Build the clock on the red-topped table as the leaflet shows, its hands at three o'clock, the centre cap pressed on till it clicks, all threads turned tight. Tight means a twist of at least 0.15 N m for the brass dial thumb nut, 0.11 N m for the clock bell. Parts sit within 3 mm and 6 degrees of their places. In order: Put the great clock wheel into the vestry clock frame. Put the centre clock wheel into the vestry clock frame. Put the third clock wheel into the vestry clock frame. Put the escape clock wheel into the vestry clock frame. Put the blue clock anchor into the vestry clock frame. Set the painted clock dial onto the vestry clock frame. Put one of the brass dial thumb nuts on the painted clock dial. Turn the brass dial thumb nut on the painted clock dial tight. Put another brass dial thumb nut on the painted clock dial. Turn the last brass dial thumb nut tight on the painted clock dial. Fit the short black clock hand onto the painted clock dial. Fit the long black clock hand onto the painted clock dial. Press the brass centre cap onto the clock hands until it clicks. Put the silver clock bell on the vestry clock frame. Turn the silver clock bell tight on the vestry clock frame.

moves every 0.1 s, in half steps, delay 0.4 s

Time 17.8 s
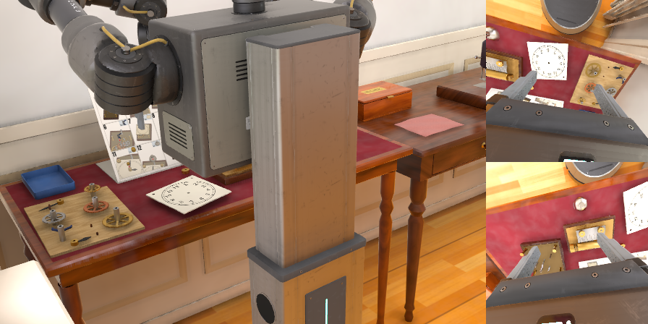C523 R518634657500600500417500444110e575550665 L442624598500600500417500444110e390534574

hold
B499500497
B495500487
B490500475
R505498498 B486500462
R508498497 B482501451
L505498498 B479501442
B476501436
L500500500 B473502429
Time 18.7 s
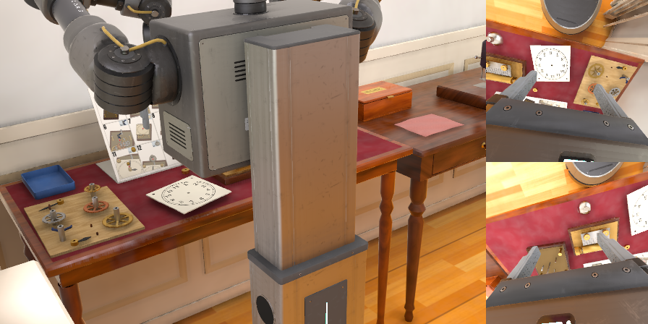C523 R526634654501600500414500449110e582550660 L447624599500600500414500449110e393534576

R501498496 B472502426
B471502425
B472502426
B473502427
B475502434
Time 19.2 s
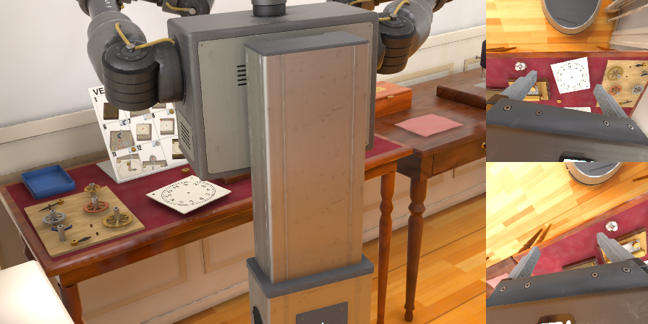C523 R563634634500600500404500471110e616550629 L473624599500600500404500471110e413534590

B477502440
B480501449
B484501461
R496500503 L496500503 B488501470
B493500482
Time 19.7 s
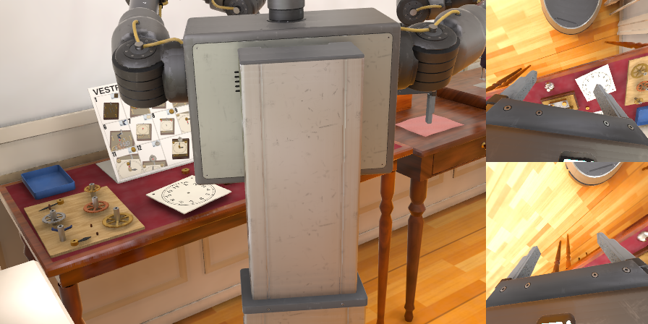C523 R599634597500600500400500500110e651550571 L503624591500600500400500500110e446534600

R497500505 B499500493
R495500505 L497502503 B505500494
B512500486
B520500475
R504502501 B528500467
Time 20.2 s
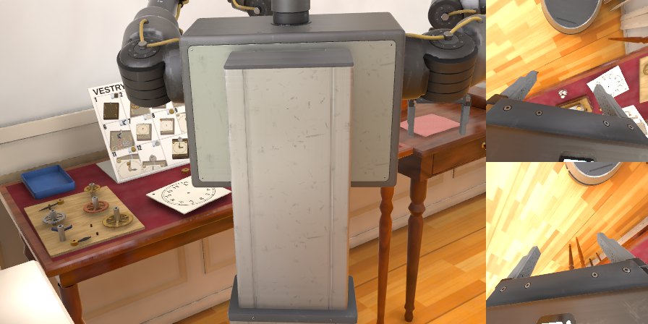C523 R608634583500600500400500510110e657550553 L512624586500600500400500510110e456534601

R507504502 B534499458
L503500503 B541498450
L503500501 B547498444
R502500499 B552497439
B557497433
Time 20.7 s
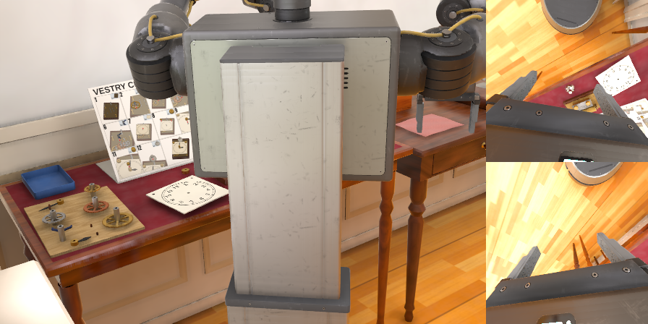C523 R618634586500600500402500519110e665550551 L523624598500600500402500519110e469534618

B562496428
B565495424
B566495422
L503500498 B569495421
B569495420
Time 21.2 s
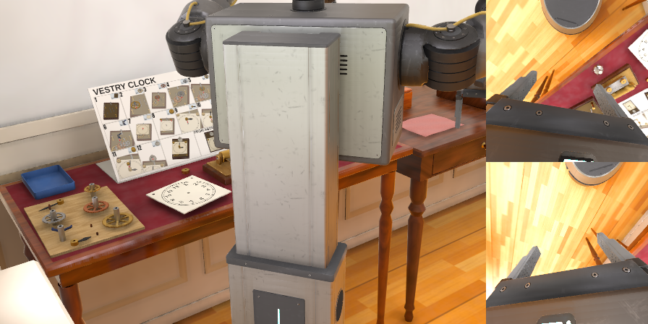C523 R641634587500600500408500539110e678550544 L550624619500600500408500539110e498534647

B569494419
B567495422
B566495425
B563495428
B559496432
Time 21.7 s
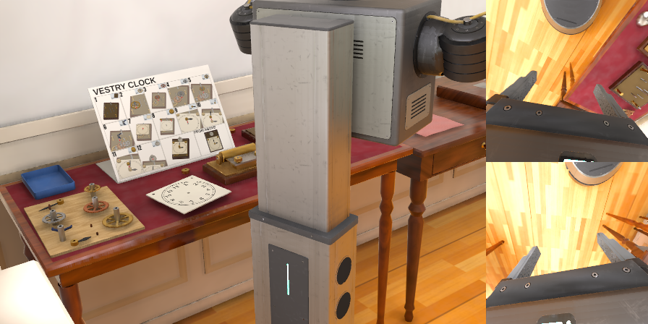C523 R674634581500600500425500566110e695550529 L597624639500600500425500566110e554534680

B556496437
B550496443
L496498498 B545497448
B539498457
B532498465
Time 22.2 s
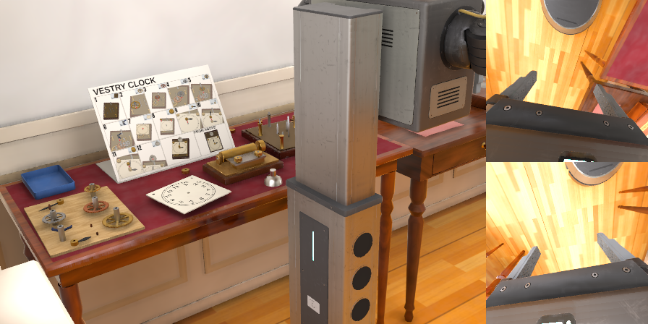C523 R704634564500600500448500585110e709550506 L648624643500600500448500585110e626534696

R497498503 B525498472
L496498501 B518499481
L496498501 B510499490
hold
B500499502
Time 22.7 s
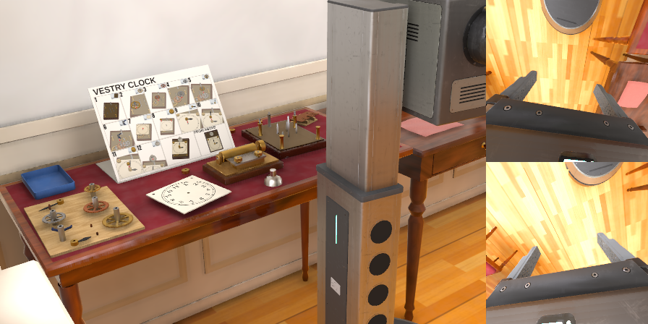C523 R717634552500600500463500593110e713550494 L675624639500600500463500593110e662534695

B499499508
B499499515
R501500502 B500499521
B500499527
L499500504 B500499534
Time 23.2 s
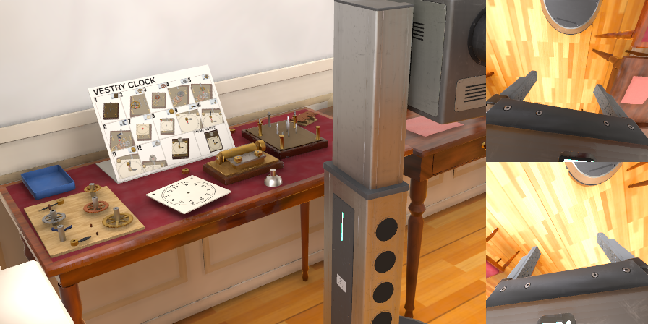C523 R719634553500600500463500593110e715550495 L677624640500600500463500593110e664534696

B500499540
R499498502 B500499545
B500499549
R501500503 B500499555
B500499559
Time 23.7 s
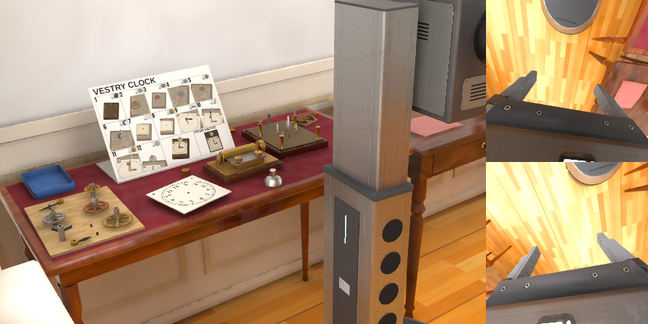C523 R723634568500600500452500588110e725550510 L671624649500600500452500588110e652534703

B501499564
L497500501 B501499567
B501499571
B500499575
B500499577
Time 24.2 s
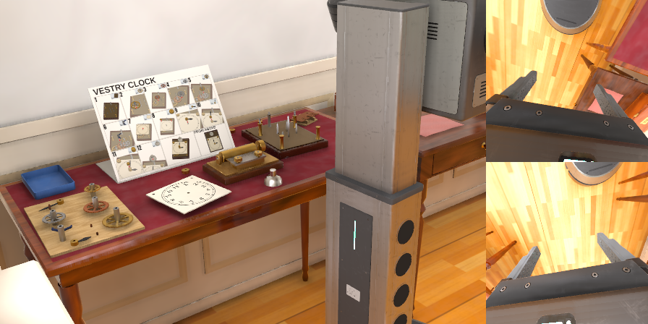C523 R725634593500600500437500577110e737550533 L659624663500600500437500577110e633534712

B501499578
R497500500 B501499581
L498500501 B501499583
B501499582
B501498584
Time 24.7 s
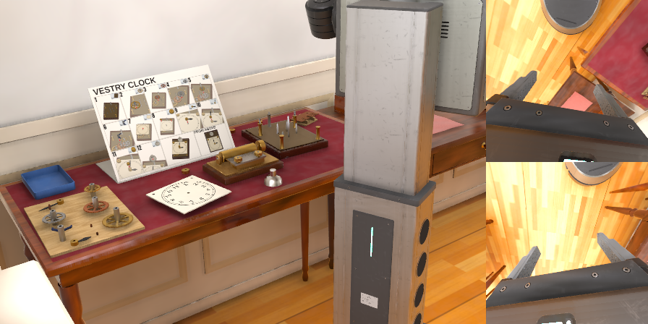C523 R718634634500600500416500554110e748550584 L633624680500600500416500554110e591534718

B501498584
B501498584
B501498583
B502498582
B502498581
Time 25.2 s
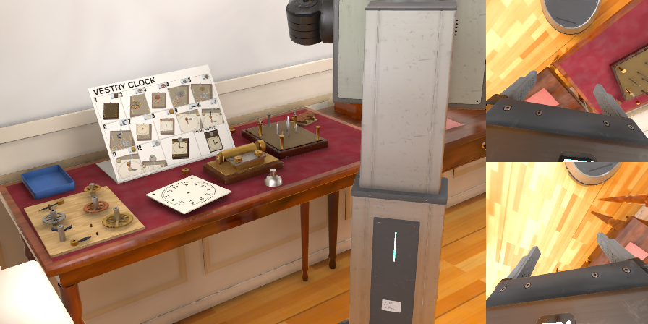C523 R698634672500600500403500524110e742550635 L603624688500600500403500524110e550534711

B501498579
B501498575
R500498498 B502498571
B502498570
L502500500 B502498567
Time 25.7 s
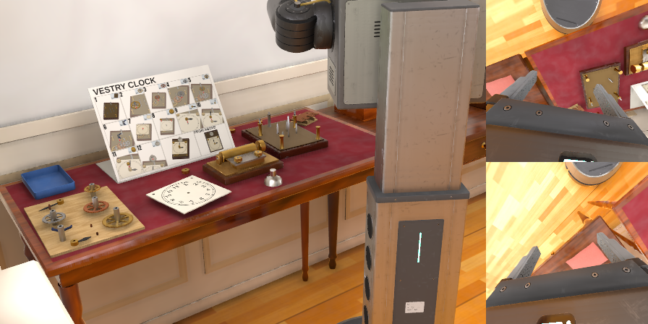C523 R668634701500600500400500493110e722550679 L573624687500600500400500493110e515534692

B502497562
B502497558
B502497553
R502500499 B502497549
R502500499 B502497543
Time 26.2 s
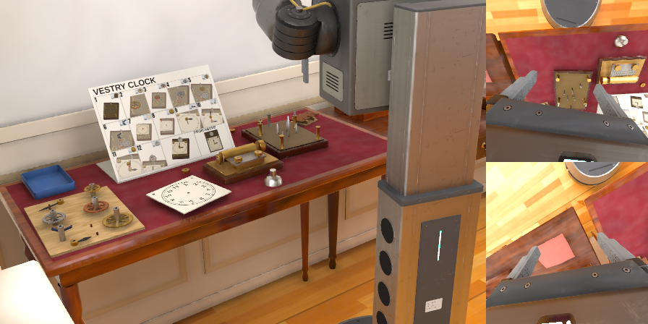C523 R637634717500600500405500467110e695550709 L549624678500600500405500467110e492534668

L502500501 B502497538
B501497533
B501497527
B501497520
R503500499 L502498501 B501497515
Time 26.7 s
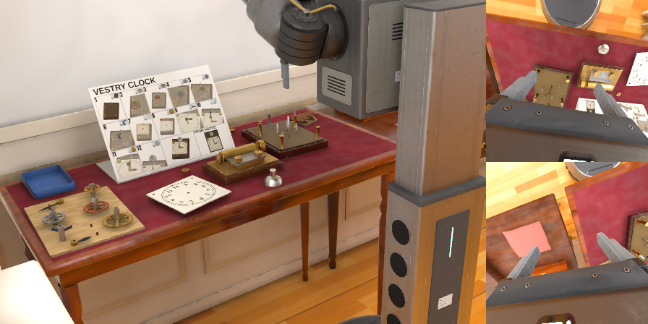C523 R617634722500600500412500452110e676550723 L535624670500600500412500452110e482534653

R504500500 B501497509
hold
hold
hold
hold
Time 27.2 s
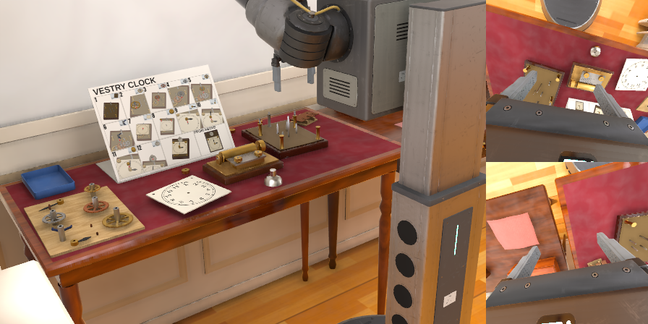C523 R605634724500600500416500445110e663550731 L529624665500600500416500445110e476534642

L488500492500494500460e496486489 B500500500
L475500483500488500460e485478477
L455500469500478500460e461482461
L433500456500468500460e442496447
L416502445500460500460e425500430
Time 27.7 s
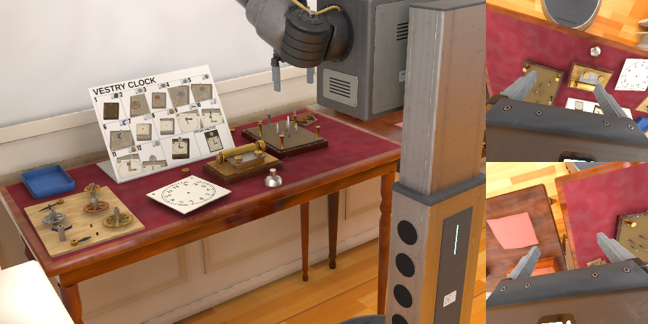C523 R605634724500600500417500445110e663550731 L528624665500600500417500444110e476533641

L406502438500454500460e421504416
L406502438500452500470e422508408
L406504438500452500500e426512401
L406506438500454500500e433514396
L404506437497454501500
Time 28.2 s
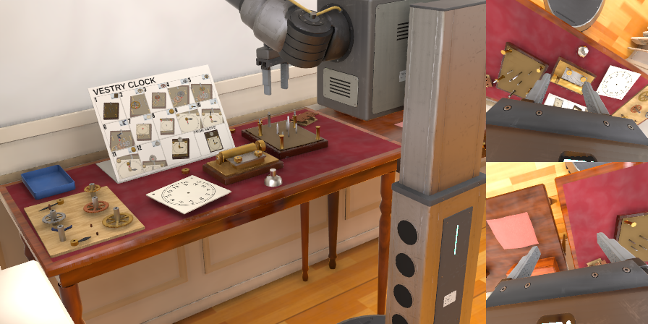C523 R605634724500600500417500445110e663550731 L511624653500600500437500422048e461531626

L404508437497454501500e452510389
L406508438500452500500e463504386
L407510439500452500500e467514386
L406510438499452502500e471526388
L404514437499454502500e477538388
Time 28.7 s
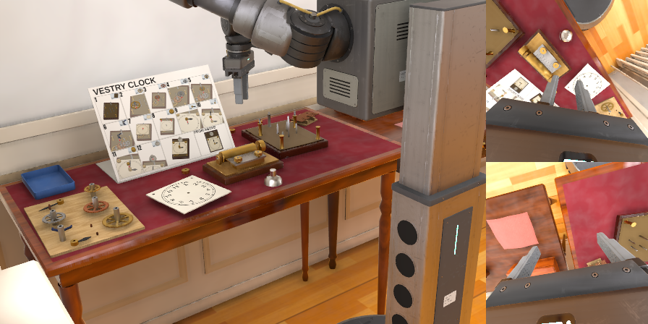C523 R605634724500600500417500445110e663550731 L488626639500600500471500404033e447534604

L406516438499454502500e483540394
L406518438499454502500e489546401
L406520438499454502500e495544406
L407524441499454502500e499544415
L407526441499454502500e503544421
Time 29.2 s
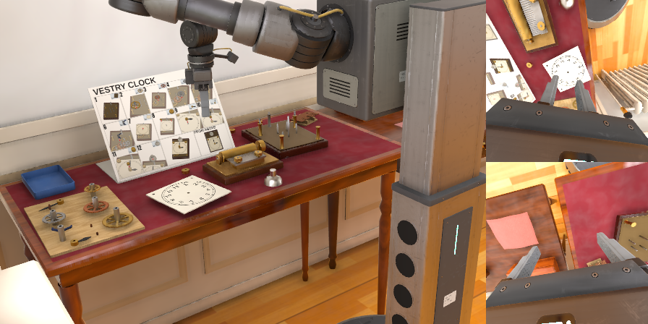C523 R605634724500600500417500445110e663550731 L462629621501600500517500401033e437542569

L407530441499454502500e506542434
L408534442499454502500e507542445
L409542444499456502500
L413548446499458502500
L416556448501460503500
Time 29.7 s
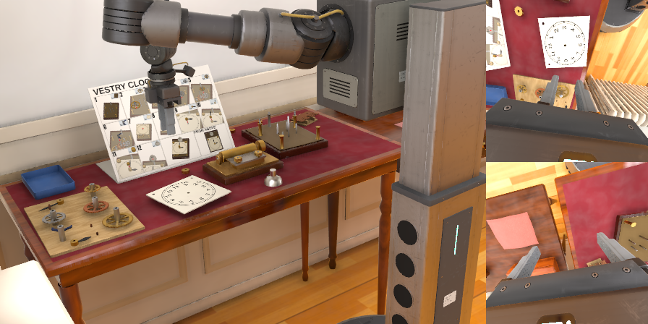C523 R605634724500600500417500445110e663550731 L438636606501600500555500417033e437554547

L424562451501464503500
L434572458499468502500
L446580469499474502500
Re502500501 L461584481499482502500e493530514
L476580490501490503500e494534517
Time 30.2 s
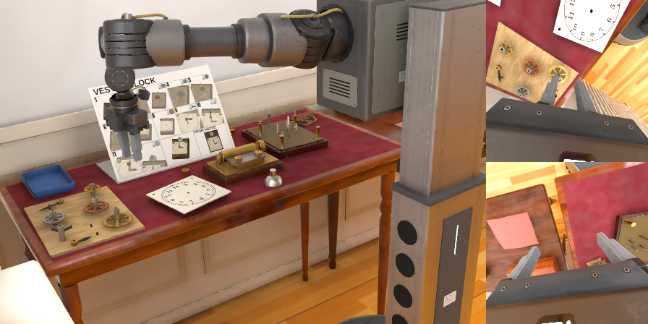C523 R605634724500600500417500445110e663550731 L416649592501600500582499442033e439563539

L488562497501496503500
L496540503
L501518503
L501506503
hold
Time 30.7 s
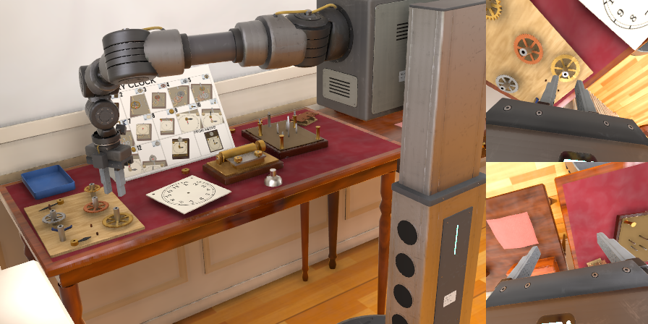C523 R605634724500600500417500445110e663550731 L407669586501600500589499455033e437570542

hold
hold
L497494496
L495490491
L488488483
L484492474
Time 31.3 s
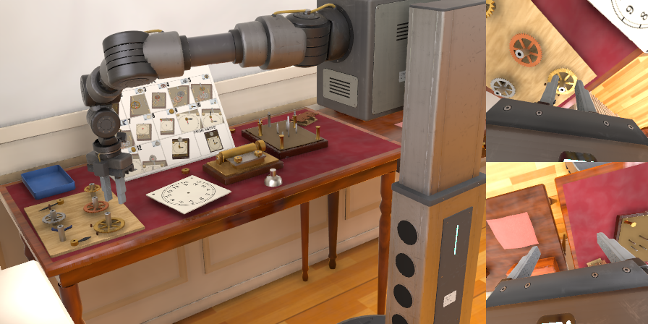C523 R605634724500600500417500445110e663550731 L407671586500600500589500455033e437570543

L481496471
L482500473
L489506486
L495512496
L500510500
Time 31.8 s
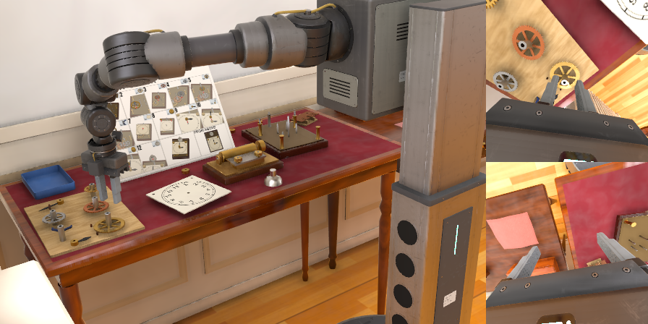C523 R605634724500600500417500445110e663550731 L405669582500600500589500455033e438570541

hold
hold
hold
L500510500
L500520500
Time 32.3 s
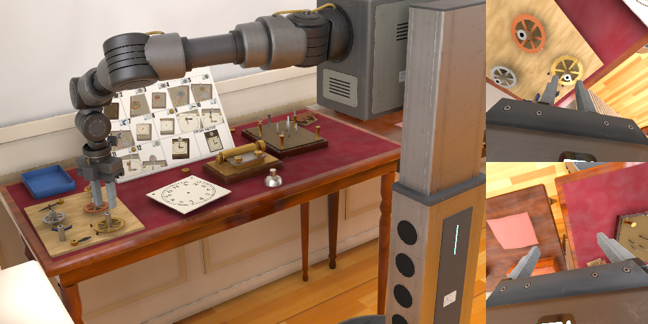C523 R605634724500600500417500445110e663550731 L403671580500600500589500455033e438571540

L500534500
L500542500
L501538498
L500526500
L500514500
hold
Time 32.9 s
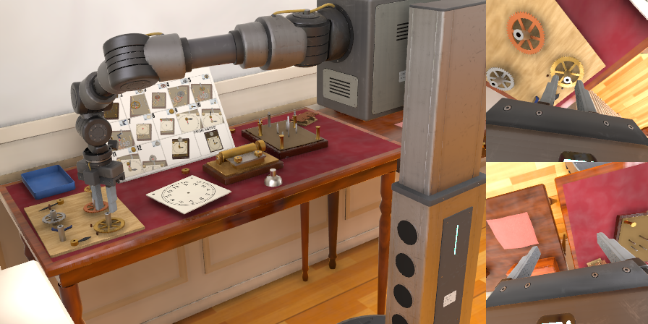C523 R605634724500600500417500445110e663550731 L403676580500600500589500455033e437573543

hold
L500498500500500500467
hold
hold
hold
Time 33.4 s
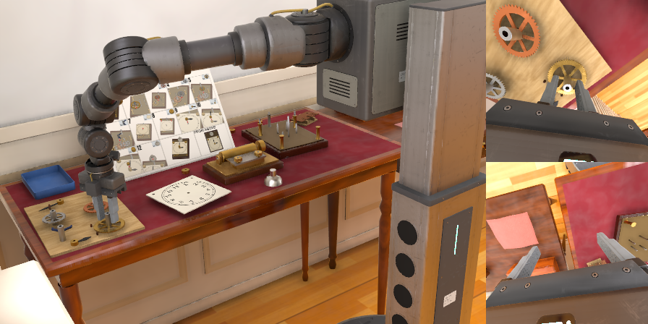C523 R605634724500600500417500445110e663550731 L403681580500600500589500455033e437574544

hold
hold
L500486500
L502472501
L506454505
L513442511
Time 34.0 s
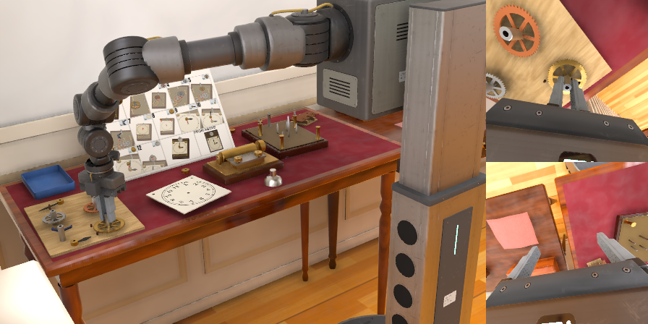C523 R605634724500600500417500445110e663550731 L403681580500600500589500455014e437574544

L532440531
L549444551
L567452568
L574460576
L578470581500500500500
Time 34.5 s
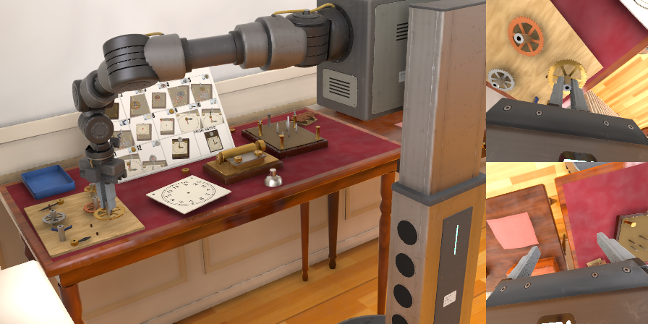C523 R605634724500600500417500445110e663550731 L406670582500600500589500455014e438571540

L580476582
L583480581e486480564
L582482583e485482571
L580484582e488488579
L580486582e492488590
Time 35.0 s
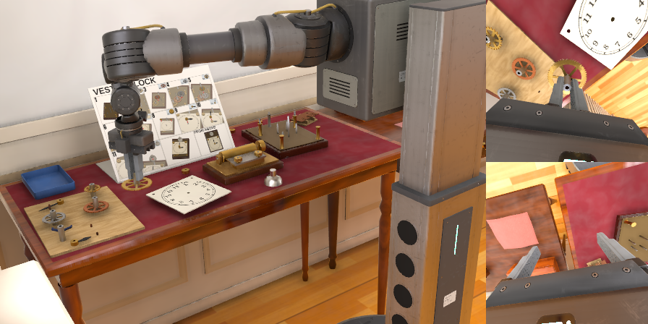C523 R605634724500600500417500445110e663550731 L424660602499600500589501455014e436568547

L582486583
L582488583
L582492583
L580492582
L580492582e520490610
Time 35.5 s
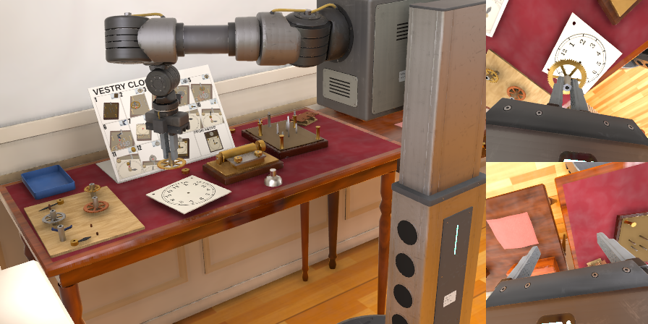C523 R605634724500600500417500445110e663550731 L445656623499600500589501455014e433564569

L582492583e529488614
L582494583e533488610
L584494584e545480613
L580494582e552478608
L579494584e558488604
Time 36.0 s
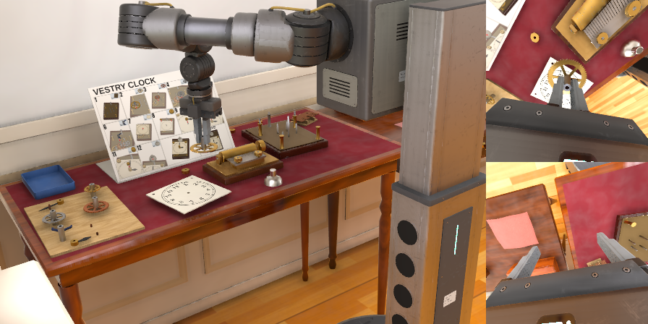C523 R605634724500600500417500445110e663550731 L464654642500600500589500455014e436562591

L580496582e562500597
L582496583e563498589
L580498582
L582496583
L580496582
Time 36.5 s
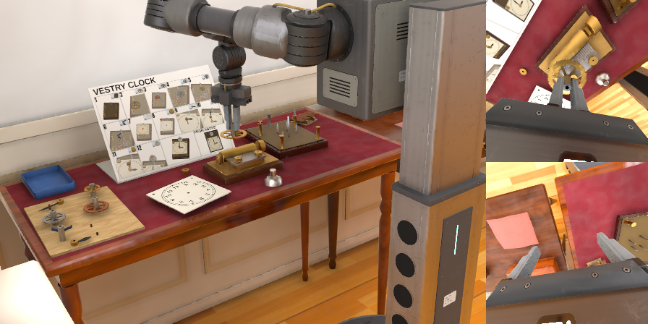C523 R605634724500600500417500445110e663550731 L487653666500600500589500455014e451558625

L582498583
L580498582
L575498575
L559500560
L543502544
